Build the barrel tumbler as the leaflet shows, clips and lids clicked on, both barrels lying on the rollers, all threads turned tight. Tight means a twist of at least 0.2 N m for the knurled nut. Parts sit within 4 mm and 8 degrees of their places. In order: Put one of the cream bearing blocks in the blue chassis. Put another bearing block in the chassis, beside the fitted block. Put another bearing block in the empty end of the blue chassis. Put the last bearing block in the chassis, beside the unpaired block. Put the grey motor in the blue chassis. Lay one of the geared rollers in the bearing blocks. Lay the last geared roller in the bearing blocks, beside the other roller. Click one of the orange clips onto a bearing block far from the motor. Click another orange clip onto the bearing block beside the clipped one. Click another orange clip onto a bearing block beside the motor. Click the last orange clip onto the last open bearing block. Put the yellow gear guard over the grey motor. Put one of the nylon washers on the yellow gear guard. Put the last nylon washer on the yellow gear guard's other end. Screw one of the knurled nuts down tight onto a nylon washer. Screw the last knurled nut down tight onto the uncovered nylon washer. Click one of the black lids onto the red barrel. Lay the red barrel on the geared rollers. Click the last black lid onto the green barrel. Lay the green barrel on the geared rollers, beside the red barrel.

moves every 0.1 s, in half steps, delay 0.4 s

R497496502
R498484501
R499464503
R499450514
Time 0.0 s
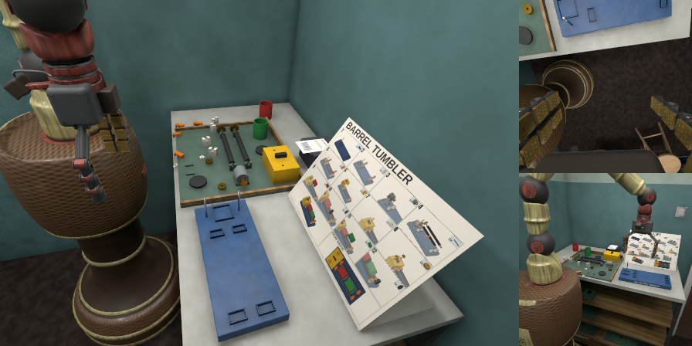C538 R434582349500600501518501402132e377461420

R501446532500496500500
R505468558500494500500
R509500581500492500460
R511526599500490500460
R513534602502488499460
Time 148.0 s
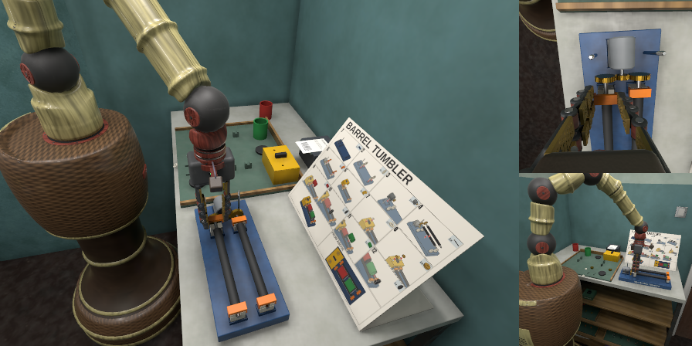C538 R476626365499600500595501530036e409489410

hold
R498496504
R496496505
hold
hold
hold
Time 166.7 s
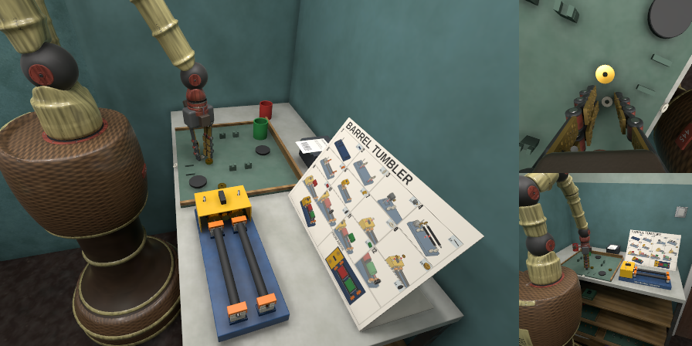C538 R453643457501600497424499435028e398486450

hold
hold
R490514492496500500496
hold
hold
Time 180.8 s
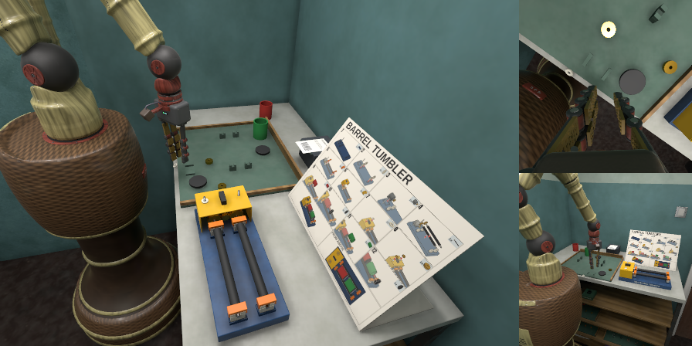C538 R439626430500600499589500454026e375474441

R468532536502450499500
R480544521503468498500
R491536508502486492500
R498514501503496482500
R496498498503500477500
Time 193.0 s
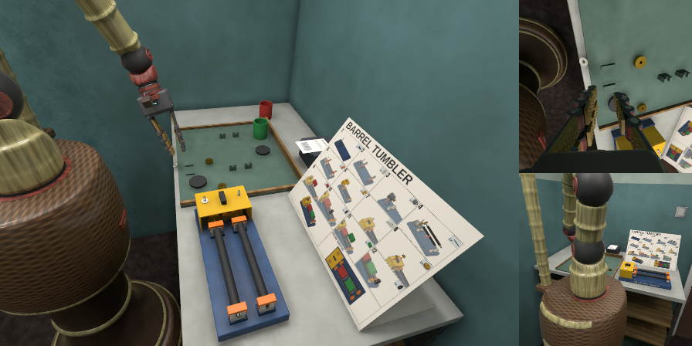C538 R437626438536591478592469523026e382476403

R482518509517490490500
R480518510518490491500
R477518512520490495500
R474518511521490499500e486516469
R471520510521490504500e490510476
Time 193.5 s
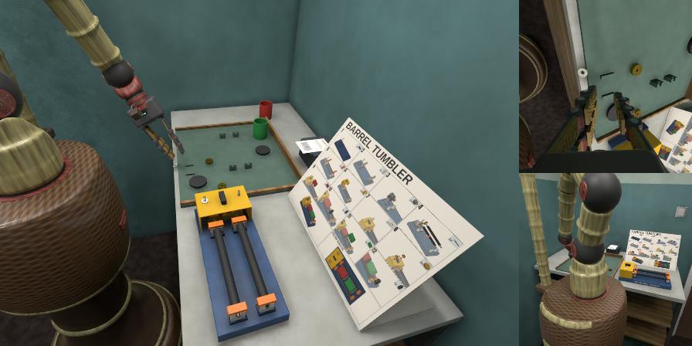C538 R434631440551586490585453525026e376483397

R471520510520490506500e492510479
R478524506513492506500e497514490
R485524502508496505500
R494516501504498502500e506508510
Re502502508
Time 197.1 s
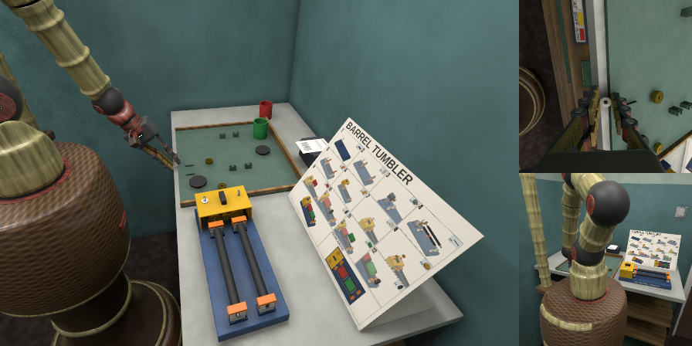C538 R429645446550585513582448522018e374494392

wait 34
R501500497
R501498497
R502494499
R502490499
R504482500
R509478499
R521476504
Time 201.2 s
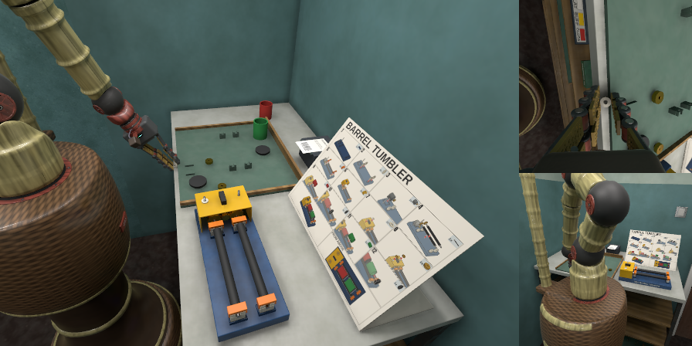C538 R429645446549586513583449522017e374493393

R532478506
R534480510
R527484507
R515488502
R503494498
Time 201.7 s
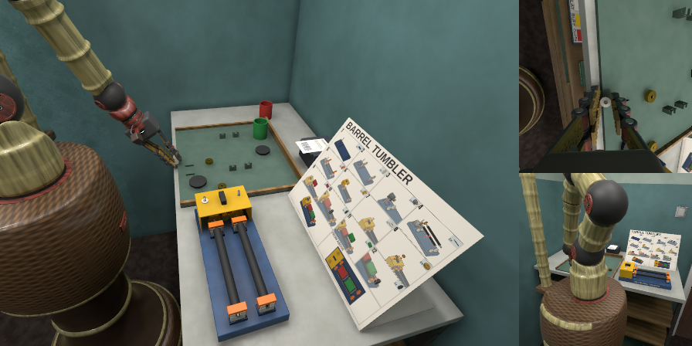C538 R433641446549586514583449523017e375490392

hold
hold
R513484487499506498500
R528468473496512498500
R543452460493520497500
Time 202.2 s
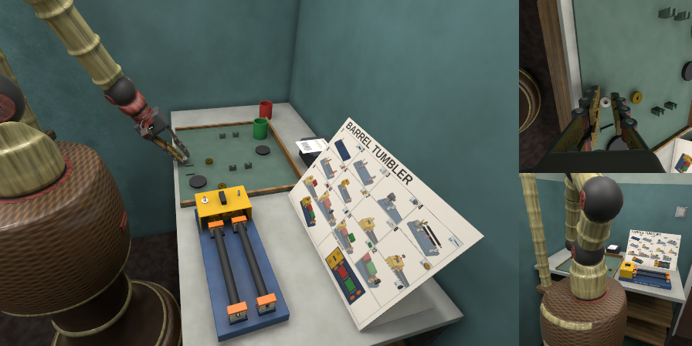C538 R438639448549586513583449523017e377489393

R552444450489526497500
R556444445487528498500
R556446442488528500500
R554452439488528503500
R552454438489530505500
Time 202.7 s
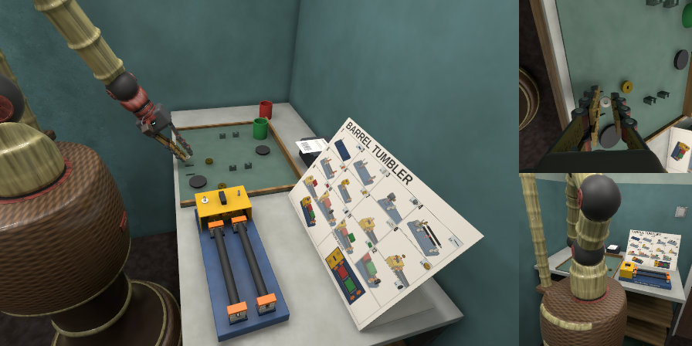C538 R445632442551586506584448516017e379482394

R549460438489528509500
R547462439490528511500
R546466437494526513500
R544468438497526514500
R542472437499524517500
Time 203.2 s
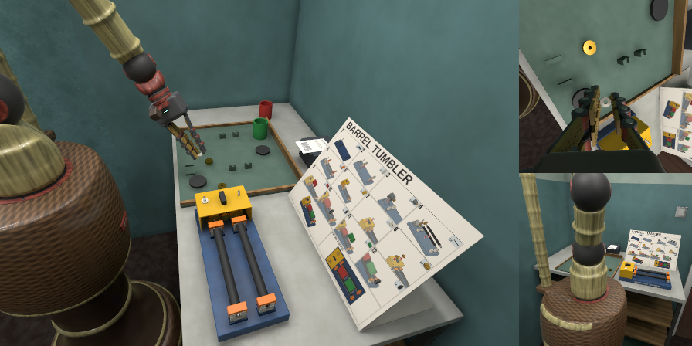C538 R459619427547587485588452499017e386471396

R541476440501522518500
R541482440504520519500
R542486442509520518500
R541492445513518518500
R540496446515516517500
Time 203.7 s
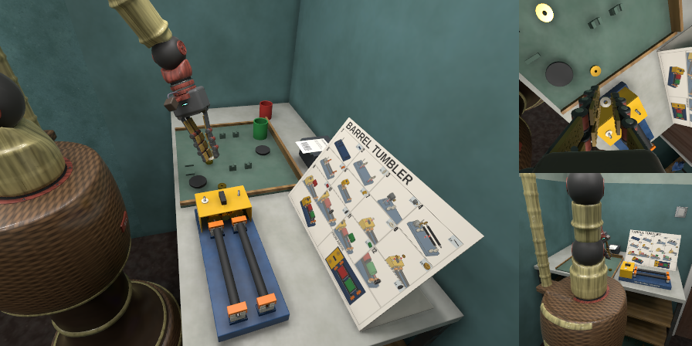C538 R470612411529592474592465480017e396466394

R539500448518514515500
R540502450522512513500
R539508453523510512500
R536514455522508510500
R524522469515504505500
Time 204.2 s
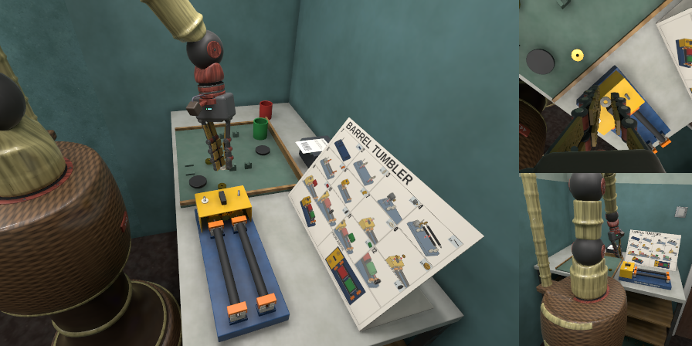C538 R481610398509598482591485462017e408466388

R510528485507502500500
R498520497
R497504499
hold
hold
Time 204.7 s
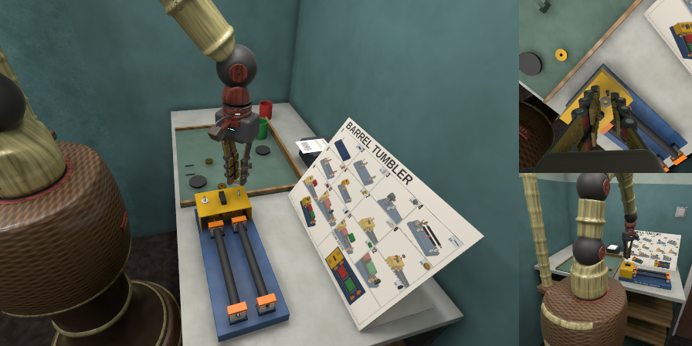C538 R490615388499600500589501455017e419470381

R501504497e505518501
R502512499
R500516500
R502512499500502500500
R497518499
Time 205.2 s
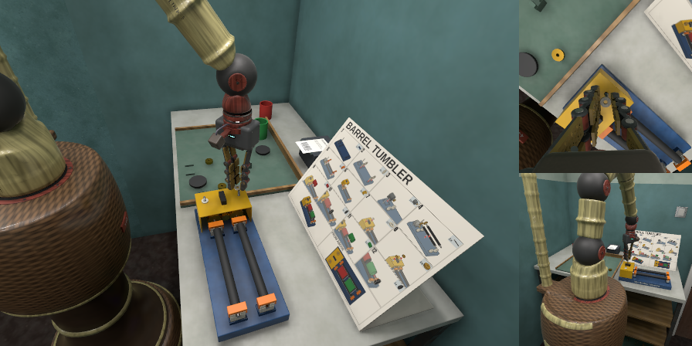C538 R490617388500600500589500454017e419471381

R496522498
R496514498
hold
hold
R496498498500500500510
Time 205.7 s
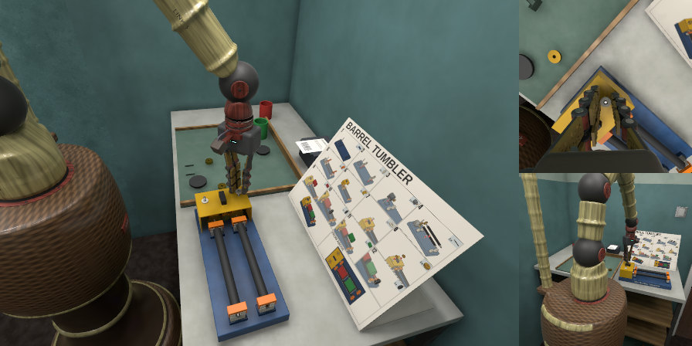C538 R491622388500600500589500453017e422474381

R496498498500500500509
hold
hold
R499498498
hold
hold
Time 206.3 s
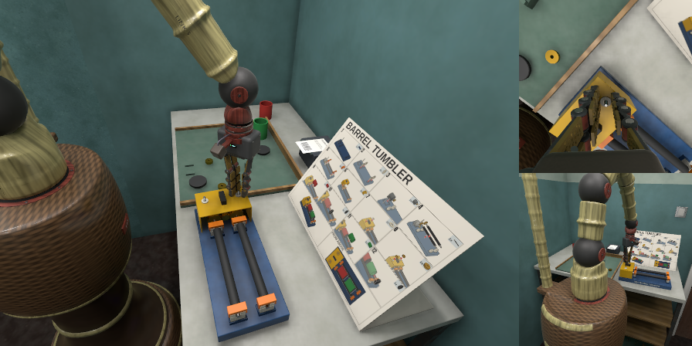C538 R491623388500600500589500453022e422474381

hold
R499476498e482502497
R498454501
R489440513500498500500
R481440530500494500515
R465472558500490500500
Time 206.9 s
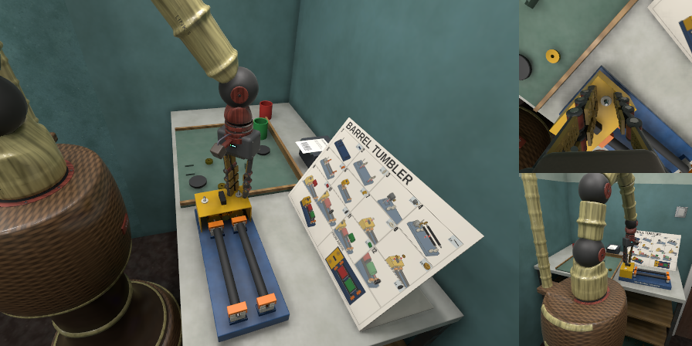C538 R491623388499600500589500453026e421474381

R453508580500488500500
R449532589501486502500
R451542586501486502500
R462552565503490501500
R474560542502494499500
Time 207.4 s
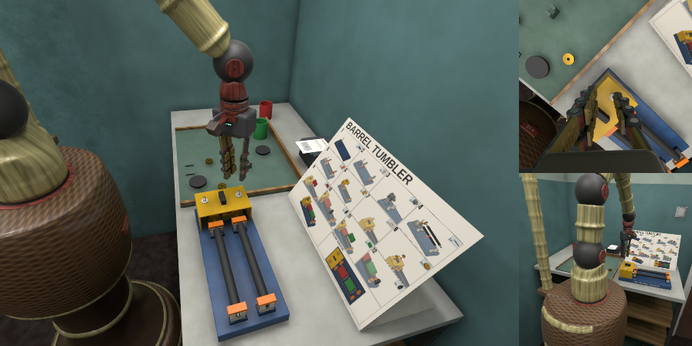C538 R485612397500600500591500458027e411470385

R485554518
R492542507503498501500
R497522499
hold
hold
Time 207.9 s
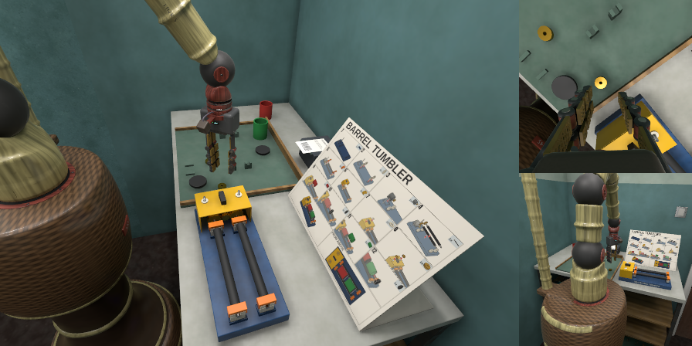C538 R476626414500600499594500466041e415475394

R497496499
R497500499e500512500
R497514499
R495530499
R497540499
